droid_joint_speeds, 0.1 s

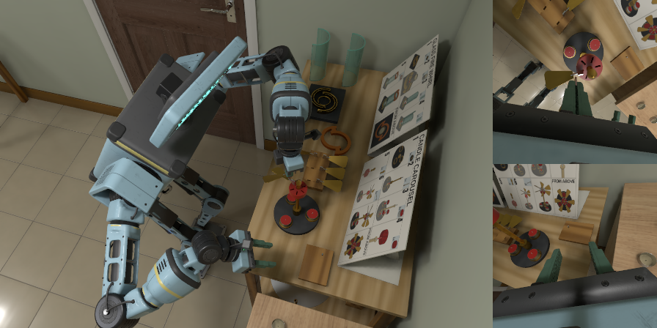R joints 77 68 -32 133 -116 63 28, 524 -249 154, 70 40 -60, 50 -87 0, 49. L joints 149 7 -91 76 -65 98 -73, 503 -12 248, -1 0 -100, 59 -81 0, 2. Torso joints 320. Base. Camera 706 -661 1311, -26 49 -83, 92 37 -7

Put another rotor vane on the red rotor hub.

[-0.01, 0.01, 0.00, -0.01, 0.01, -0.02, -0.01, 0.55, -0.13, -0.28, -0.06, -0.36, -0.12, -0.06, -0.15, 1.00, 0.000, 0.000, 0.000, 0.00]
